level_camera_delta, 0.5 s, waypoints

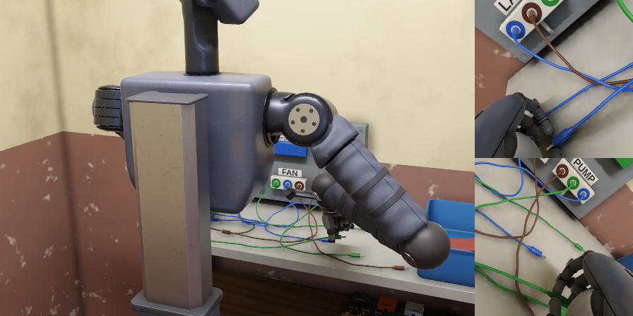R 253 625 1313, 9 100 -1, 38 -3 92, 0, tips 18 40 104, 19 60 107, 6 45 62, -10 43 56, -22 42 51. L -100 676 1582, -8 100 5, -23 3 -97, 9, tips 17 -30 106, 18 -64 108, 6 -43 70, -10 -40 62, -22 -40 56. Base. Camera 673, 0 28 96, 100 2 0

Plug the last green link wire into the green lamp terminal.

R500500500500500500501t503519487i504480487m500499501r500499500l501499501 L500430500500500500499t500500500i500500500m500500504r500500504l501500504 B500500500
